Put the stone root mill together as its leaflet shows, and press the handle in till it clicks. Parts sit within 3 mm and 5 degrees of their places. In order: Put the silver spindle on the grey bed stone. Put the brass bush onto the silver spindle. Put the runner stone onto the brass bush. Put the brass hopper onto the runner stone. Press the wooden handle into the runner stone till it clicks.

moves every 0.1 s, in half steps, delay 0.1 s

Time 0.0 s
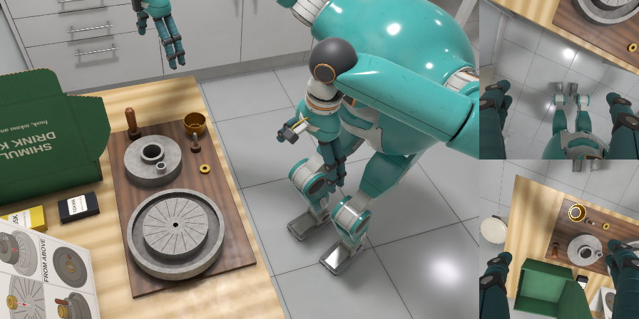C550 R460649456500600499563500423126t500425646i512574647m488574647e486613523 L539659383499600500437500578126t500575645i512426647m488426647e607615353

hold
B501502499
B504505496
B507511492
B511516488
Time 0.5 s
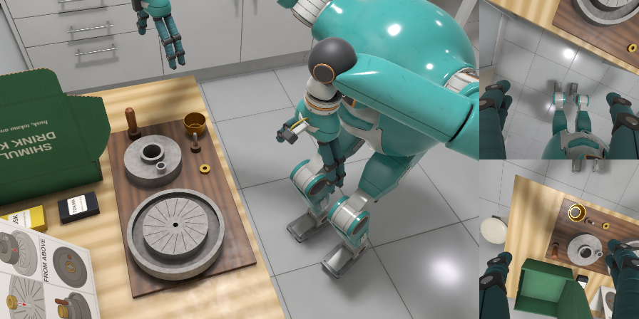C550 R460649455500600499562500422126t500425646i512574647m488574647e487613522 L538659381499600500438500578126t500575645i512426647m488426647e605615350

B514521484
B517526480
B520529477
B522531476
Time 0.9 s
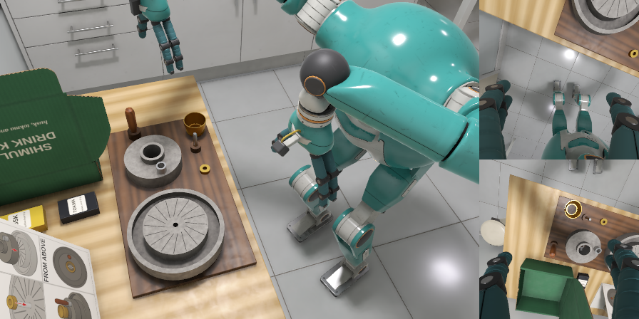C550 R460649452499600499559500419126t500425646i512574647m488574647e490613518 L535659374499600500442500581126t500575645i512426647m488426647e601615341

B524534474
B524535473
B524535473
B524535473
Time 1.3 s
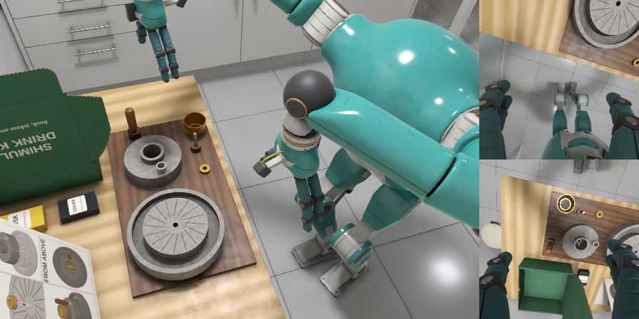C550 R459649445499600499552500414126t500425646i512574647m488574647e494613509 L527659362499600500449500586126t500575645i512426647m488426647e591615325

B523533474
B522531476
B520529478
B517525481
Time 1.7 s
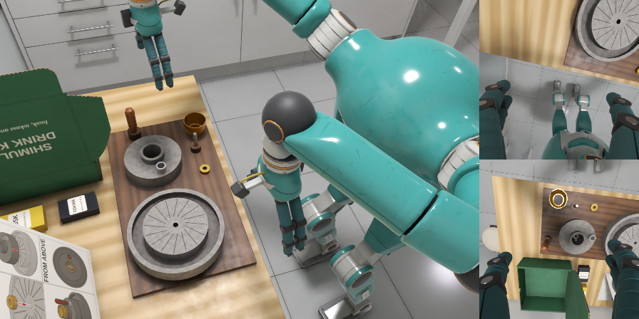C550 R458649439499600499545500411126t500425646i512574647m488574647e498613500 L520659351499600500455500589126t500575645i512426647m488426647e580615309

B514521484
B511516487
B508511491
B504506495
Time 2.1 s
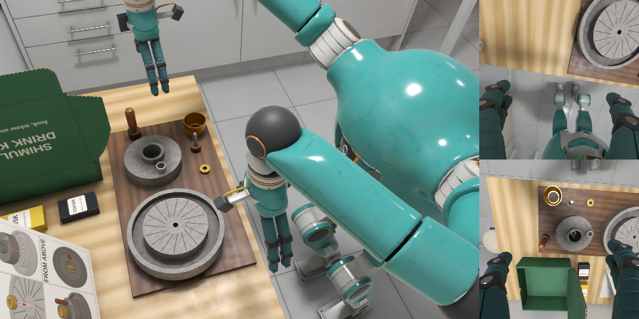C550 R457649436499600500541500409126t500425646i512574647m488574647e500613494 L514659345499600500460500592126t500575645i512426647m488426647e571615298

hold
hold
hold
hold
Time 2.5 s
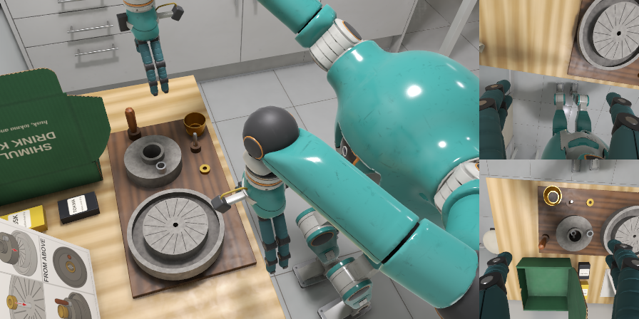C550 R457649436499600499540500409126t500425646i512574647m488574647e500613494 L514659345499600500460500592126t500575645i512426647m488426647e571615298

hold
R511512498t500508500i500492500m500492500 L503500496
R523528498t500512500i500488500m500488500 L507500493
R535548496498500498500t500511500i500489500m500489500 L512500488
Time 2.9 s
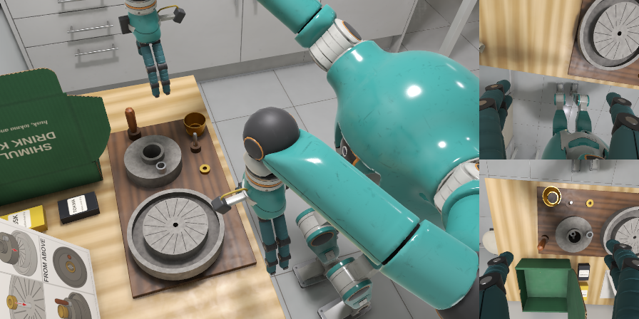C550 R460652436499600500540500409117t500432646i512566647m488566647e500614496 L515659344499600500460500592126t500575645i512426647m488426647e572615297

R546564493499498496500t500509499i500490499m500490499 L515500484
R552576494499498496500t500507500i500489500m500489500 L518500479
R554584495497498493500t500506500i500489500m500489500 L520500477
R550590494497498493500t500506500i500488500m500488500 L522500475
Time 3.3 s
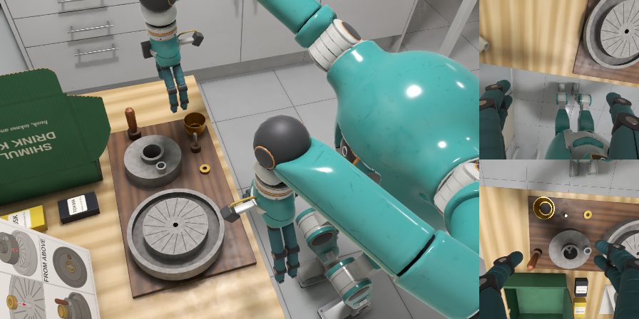C550 R469666434502600499541498409096t500442646i512555647m488555647e501618501 L518659340499600500460500592126t500575645i512426647m488426647e575616295

R541592495499498494500t500507500i500489500m500489500e499520516 L522500475
R531588497499498496500t500507500i500489500m500489500e498516510 L520500477
R521578497497498495500t500508500i500488500m500488500 L517500481
R510560500t500509500i500488500m500488500 L512500488
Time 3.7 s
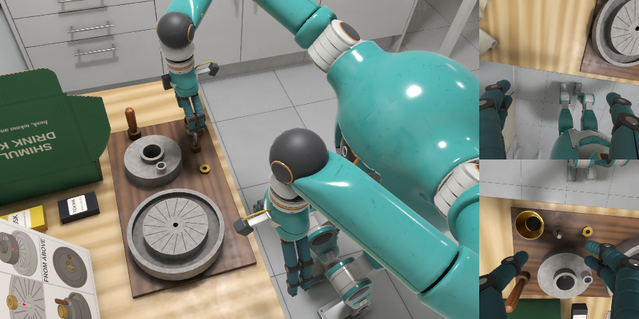C550 R478688433506600498543495410072t500450646i512540647m488540647e500624505 L523659334499600500460499592126t500575645i512426647m488426647e582617290

R504540499t500509500i500488500m500488500 L508498491
R502520500t500509500i500488500m500488500
R502506500t500510500i500495500m500495500
Rt500512500i500494500m500494500
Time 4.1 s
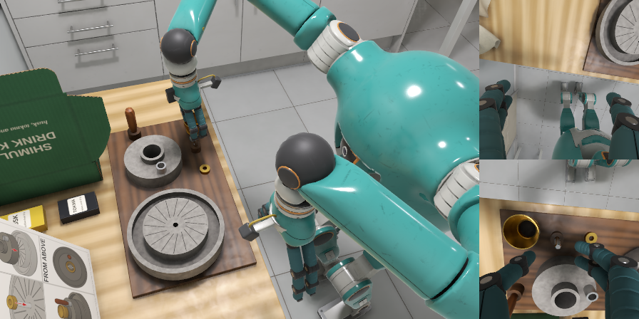C550 R478693433507600497543494410048t500462646i512527647m488527647e500625505 L524659333499600500460500592126t500575645i512426647m488426647e583617290

Rt500512500
Rt500504499i500495499m500495499
Rt500514495i500487496m500487496
Rt500506500i500496500m500496500
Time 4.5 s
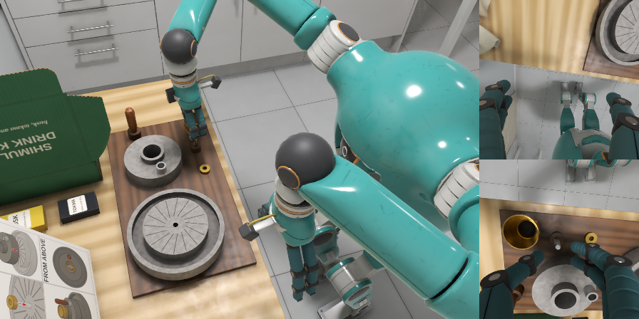C550 R478693433507600497543494410031t500473645i512520646m488520646e500625505 L524659333499600500460500592126t500575645i512426647m488426647e583617290

R500508502t500503501i500497501m500497501
R500518502t500501502i500499502m500499502
R500526502t500504501i500496501m500496501
R500530502i500495500m500495500
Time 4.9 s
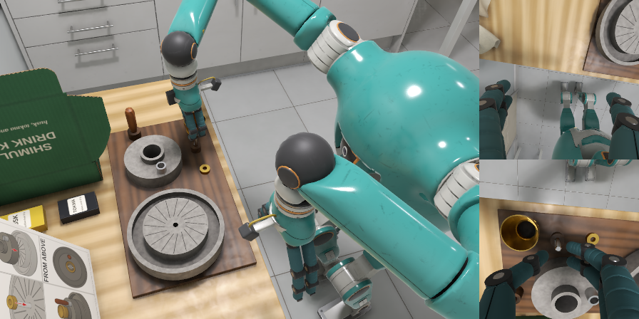C550 R478696434507600497543494410023t500478645i512517647m488517647e500626505 L524659333499600500460500592126t500575645i512426647m488426647e583617290

R500526502t500505500i500494500m500494500
R500518500t500506500i500494500m500494500
R500510500t500506500i500494500m500494500
Rt500505500i500494500m500494500
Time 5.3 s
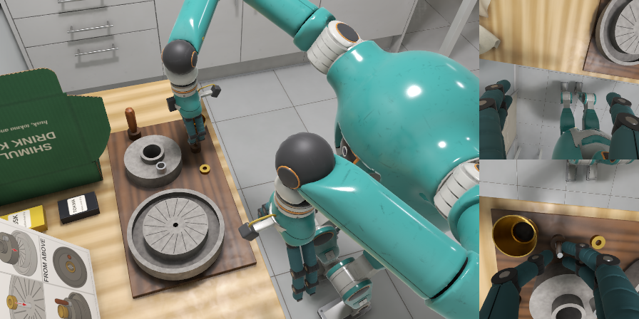C550 R478701434507600497543494410008t500485646i512510647m488510647e499627505 L524659333499600500460500592126t500575645i512426647m488426647e583617290

Rt500506500i500494500m500494500
Rt500503500i500499500
Rt500504498i500496498m500497498
Rt500506496i500493496m500497497
